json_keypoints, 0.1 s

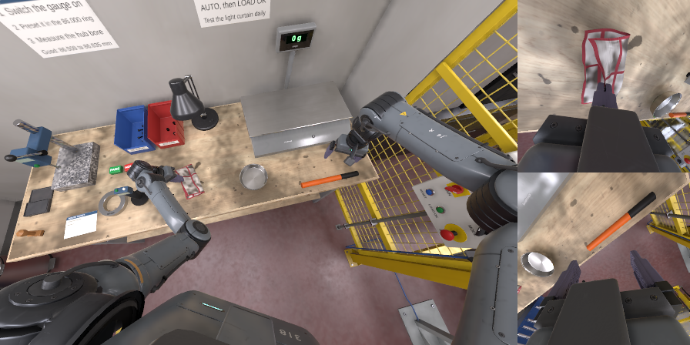R 604 -216 268, 0 0 -100, 0 -100 0, 94. L 379 476 74, 24 -29 -93, 61 -70 38, 2. Base. Camera 214 15 902, 35 10 -93, 27 -96 0
{"right": {"points": [603.8, -215.8, 387.6, 603.8, -158.9, 267.6, 603.7, -272.9, 267.6]}, "left": {"points": [349.4, 510.2, 185.5, 385.2, 468.0, 78.4, 371.9, 483.3, 70.2]}, "base": [0.0, 0.0, 0.000]}

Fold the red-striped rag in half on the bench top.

{"right": {"points": [603.8, -215.6, 387.6, 603.7, -158.7, 267.5, 603.7, -272.7, 267.6]}, "left": {"points": [332.4, 525.6, 168.2, 371.2, 480.2, 63.7, 359.3, 493.9, 55.2]}, "base": [-0.2, 0.0, 0.000]}
